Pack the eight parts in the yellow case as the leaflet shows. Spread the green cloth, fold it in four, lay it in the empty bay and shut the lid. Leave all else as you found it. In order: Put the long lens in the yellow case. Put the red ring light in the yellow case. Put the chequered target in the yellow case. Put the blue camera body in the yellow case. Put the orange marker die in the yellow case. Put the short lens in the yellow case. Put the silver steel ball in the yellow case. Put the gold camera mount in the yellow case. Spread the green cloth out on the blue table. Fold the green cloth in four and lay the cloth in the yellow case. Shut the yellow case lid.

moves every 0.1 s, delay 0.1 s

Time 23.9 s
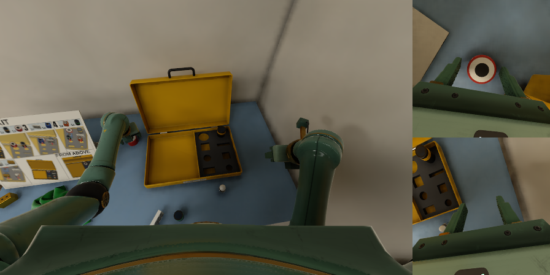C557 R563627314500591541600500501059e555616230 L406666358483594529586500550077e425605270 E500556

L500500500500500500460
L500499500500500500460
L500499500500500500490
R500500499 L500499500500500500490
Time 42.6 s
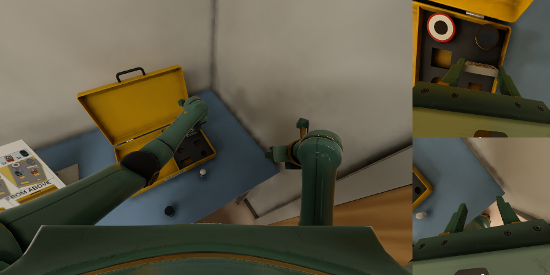C557 R563627314500591541600500501059e563616230 L483657366485594530589500546063e459592285 E500556

L499504499
L500504500
L500505500
L500505499
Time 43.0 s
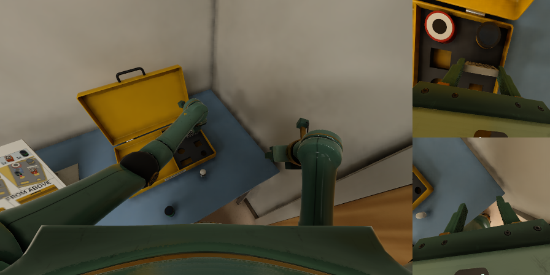C557 R563627314500591541600500501059e563616230 L483659366485594531589500545063e459591286 E500556

L500504499
L500504499
L500504500
L500504500
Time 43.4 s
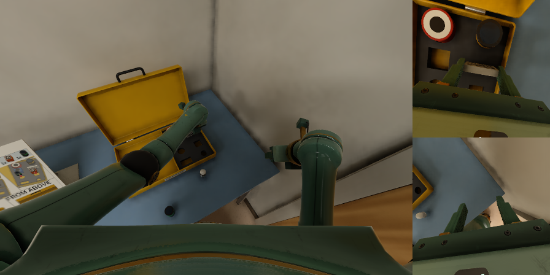C557 R563627314500591541600500501059e563616230 L483661365485594531589500545063e459591286 E500556

L500505500
L500500500
hold
hold
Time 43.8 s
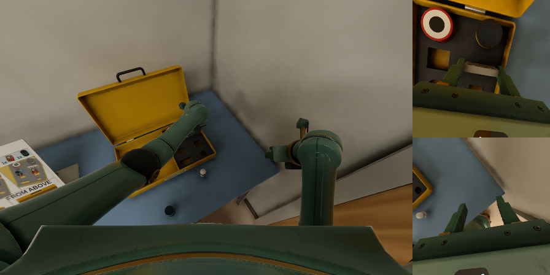C556 R563627314500591541600500501059e563616230 L483661366485594531589500545063e459591287 E500556

hold
hold
hold
L500500500500500500510
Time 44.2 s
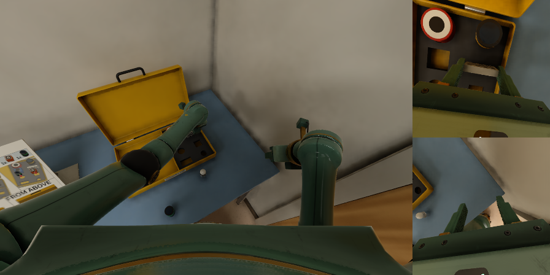C557 R563627314500591541600500501059e563616230 L483661366485594531589500545063e459591286 E500556

L500500499500500500509
hold
hold
L500498500
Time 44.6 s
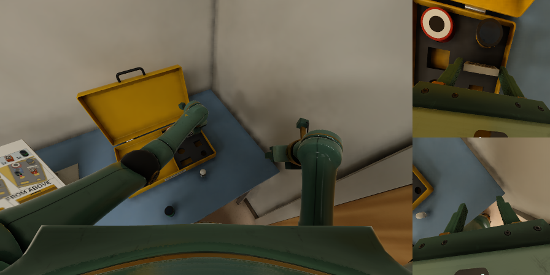C557 R563627314500591541600500501059e563616230 L483661365485594530589500545072e459591286 E500556

L500487500
L499474498
L492467491500499500500
L483467482500496500500
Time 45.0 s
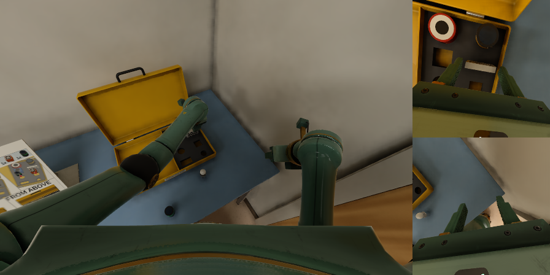C557 R563627314500591541600500501059e563616230 L482652364485594531589500545072e458595282 E500556

L470479469499493499500
L459492459499491499500
L454500453499489500500
L453501452499489500500e487524454
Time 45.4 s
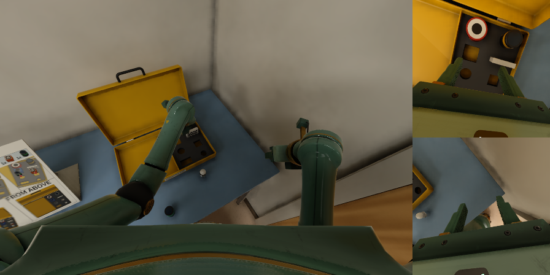C557 R563627314500591541600500501059e563616230 L469646351484594529584498553072e455605270 E500556

L454502452498489500500e487519456
L454502452498489500500e484516457
L454502451498489499500e484513457
L454502451499489499500e486509457
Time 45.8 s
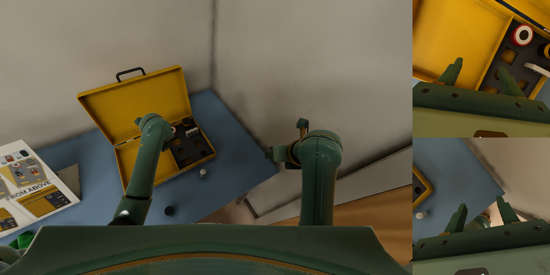C557 R563627314500591541600500501059e563616230 L447647329481595524574497568072e447615246 E500556

L454501452499489499500e489506458
L454501452498489499500e489503459
L454502452498489499500
L454502452498489500497
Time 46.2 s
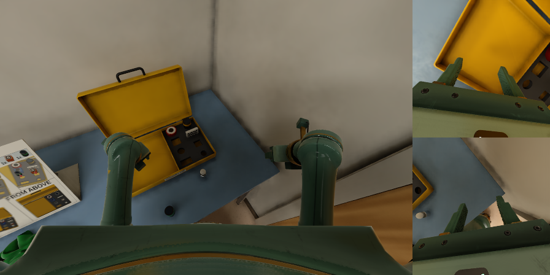C557 R563627314500591541600500501059e563617230 L431647311481596521563496577072e443616233 E500556

L455501451498489499500
L455501451499489499500e486494461
L454501452499490499500e483492461
L454501453499490499500e484490464
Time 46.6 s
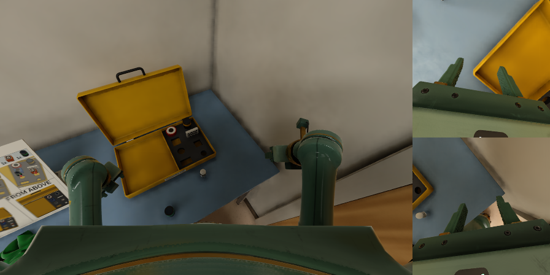C557 R563627314500591541600500501059e563616230 L409648288479597516549496587069e436614212 E500556

L455501452499489499500e487488466
L455501452499489499500e487486467
L455501453499489499500e487484469
L455501453499490499500
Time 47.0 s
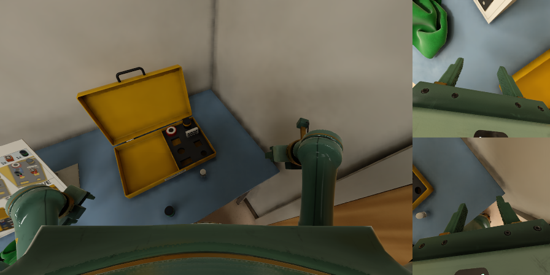C557 R563627314500591541600500501059e563616230 L392648271479597512536496593069e432610201 E500556

L455501452498490499500
L456501453498489499500
L456500453499489499500
L456500453499490499500
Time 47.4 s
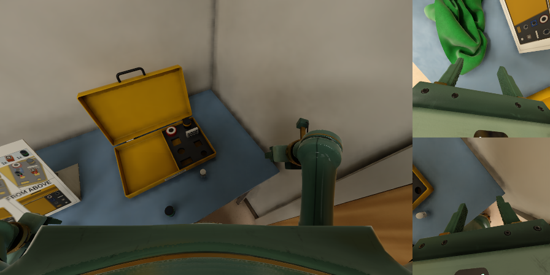C557 R563628314500591541600500501059e563616230 L373649251480598507521498598069e427603190 E500556

L455501453499490500500
L455501453499489500500
L456500453499489499500
L457500454499490499497
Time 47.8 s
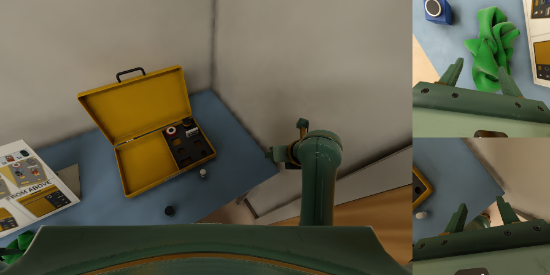C556 R563628314500591541600500501059e563616230 L354650231481598503506498600069e421597184 E500556

L458501455499490499500
L461501458499490499500
L469500467499492500500e484495503
L479500477499495500500
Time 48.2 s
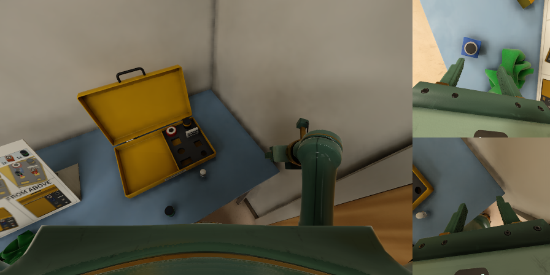C556 R563627314500591541600500501059e563616230 L335650211483599499491499600066e410591183 E500556

L490500488
L497500496
hold
hold
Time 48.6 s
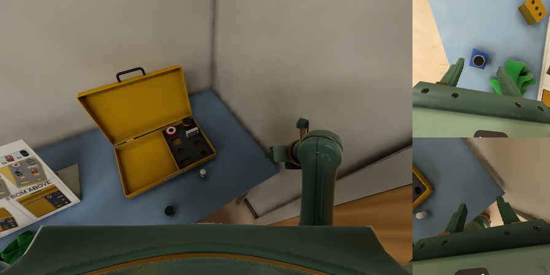C556 R563627314500591541600500501059e563616230 L332650208483599498489500599066e409591183 E500556

hold
L500511498
L501521497500500501500
L501526497
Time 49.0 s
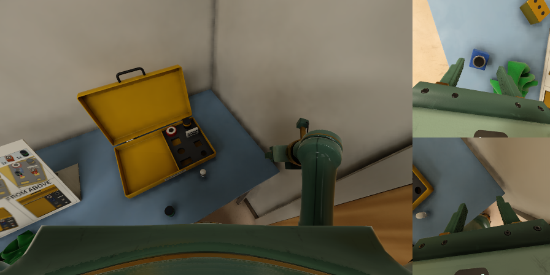C556 R563627314500591541600500501059e563616230 L332653207483599498489500599066e409591183 E500556

L501525499
L500523499
L500521500
L500512500
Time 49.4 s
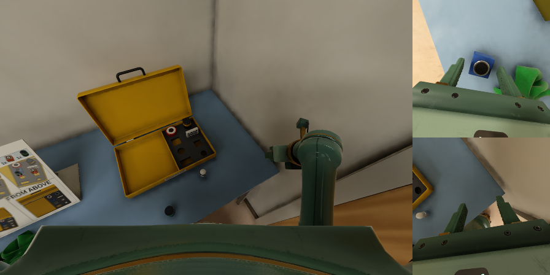C557 R563627314500591541600500501059e563616230 L333664207483598498489500599066e410595187 E500556

hold
L500500500
L500500500500500500460
L500500500500500500460
L500499500500500500460
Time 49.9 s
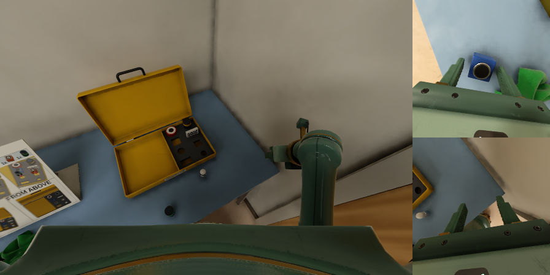C556 R563627314500591541600500501059e563616230 L333666207483598498489500599048e410596188 E500556

L500499500500500500490
L500499500500500500490
L500499500500500500490
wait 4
L500487500
L502474502
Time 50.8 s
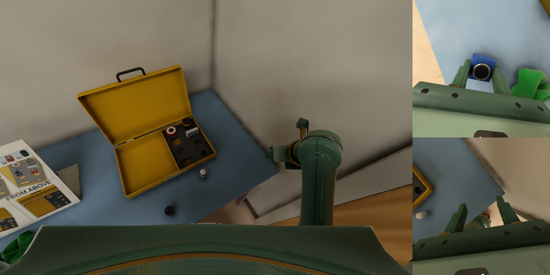C556 R563627314500591541600500501059e563616230 L333666207483598498489500599041e410595188 E500556

L509465509500502500500
L518465519500505500500
L529476532499508500500e514502494
L538490543500510499500
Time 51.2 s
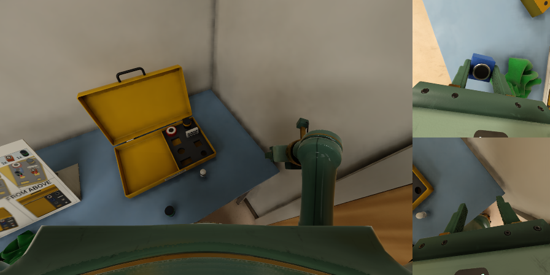C556 R563627314500591541600500501059e563616230 L336653211482598499492500600041e412593183 E500556

L542498548500511499500
L543500549500511499500
L543500549500511499500
L543499549501512499500e511513512
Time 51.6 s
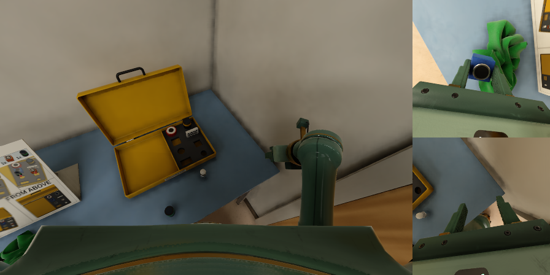C557 R563627314500591541600500501059e563616230 L353650230482598500507501600041e418596184 E500556

L543499549501512499500
L543499549500511499500
L543500548500511500500
L543499548500511500500
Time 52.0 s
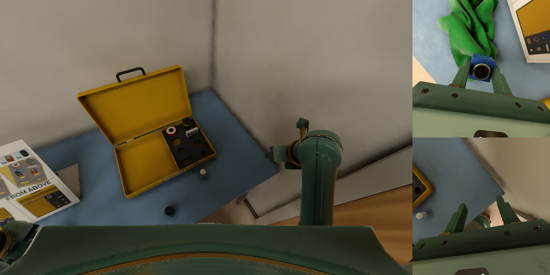C557 R563627314500591541600500501059e563616230 L371650250483598504524501597041e422602190 E500556

L543499549500511499500
L542499549500511499500
L542499548500512499500
L542498548501512500500
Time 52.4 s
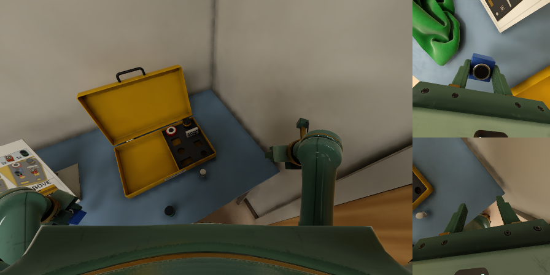C557 R563627314500591541600500501059e563616230 L389650271483598506539501592041e424609201 E500556

L542499547501511500500
L542499547500511499500
L542499548500511499500
L542498548500511500500
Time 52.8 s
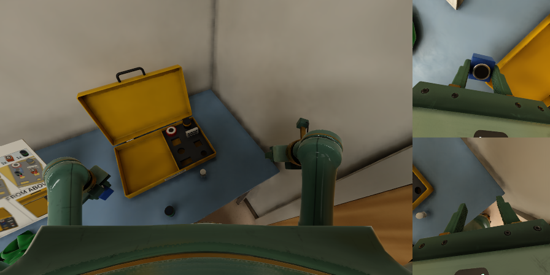C556 R563627314500591541600500501059e563616230 L407649291485598509554501584041e429614218 E500556

L543498548501511500500
L542498547501511499500
L542499547500511499500e509497542
L542499548500511499500
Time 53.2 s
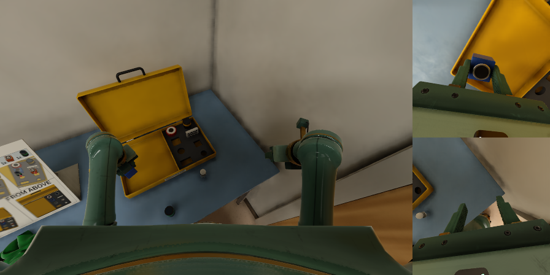C557 R563627314500591541600500501059e563616230 L427649314487598511569501573041e436616241 E500556

L542499548501511500500
L543498547501511499500
L542498547501511499500
L542499547501511499500
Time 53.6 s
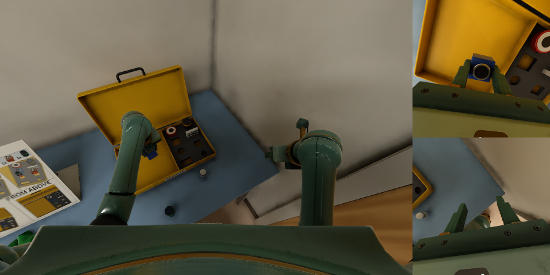C557 R563628314500591541600500501059e563616230 L443649332488598513578501562041e440613255 E500556

L539501544501511499500e506480543
L535503539501510499500e505479539
L524512527501506499500
L514521516501504499500
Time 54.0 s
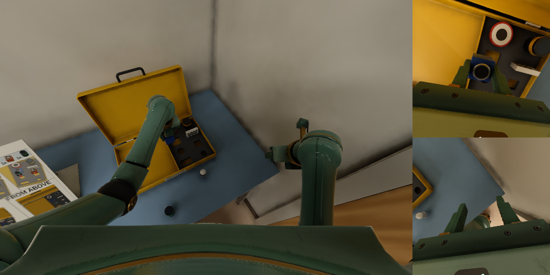C557 R563627314500591541600500501059e563616230 L461649352490598515588502548041e444602276 E500556

L506526506
L501524501
L500515499
hold
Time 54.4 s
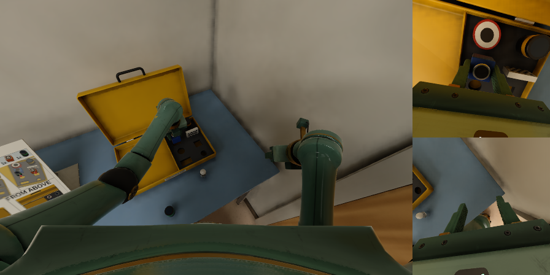C557 R563627314500591541600500501059e563616230 L463659355491598515589501546041e444601278 E500556

hold
hold
L500501499
L500503498500499500500
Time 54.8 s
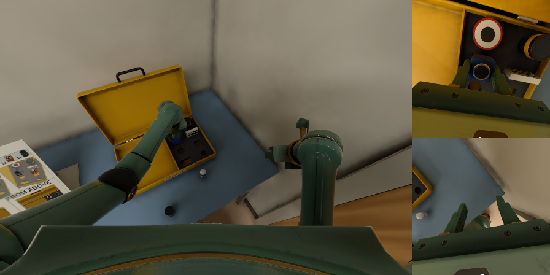C557 R563627314500591541600500501059e563616230 L463660355491598516589500546041e443601278 E500556

L500504498
L500506498499499499500
L499507499
L499507500
